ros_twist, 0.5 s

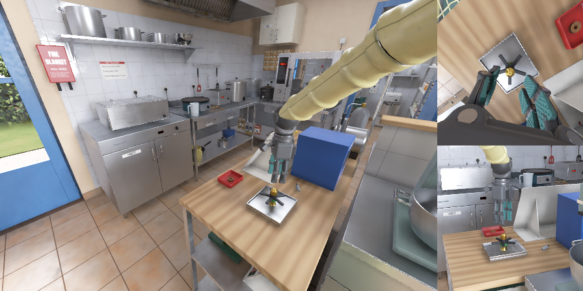R 741 -95 162, 0 0 -100, 99 11 0, 50. Base. Camera 140 18 550, 89 18 -42, 19 -98 0

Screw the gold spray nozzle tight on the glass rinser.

twist: {linear: {x: 0.000, y: -0.001, z: 0.023}, angular: {x: 0.00, y: 0.00, z: 0.00}}
gripper: {position: 0.050}
cmd_vel: {linear: {x: 0.000, y: 0.000}, angular: {z: 0.000}}
